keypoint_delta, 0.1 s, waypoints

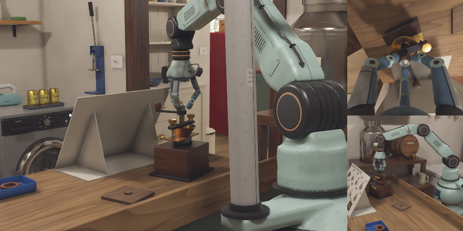R 25 228 1552, 1 100 1, -99 1 -12, 32, tips 0 -23 146, 21 12 147, -21 12 147. Base. Camera 457, 0 17 99, 100 1 0

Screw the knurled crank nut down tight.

R501500501492500526504500472t500500500i500500499m501500499 B500500500
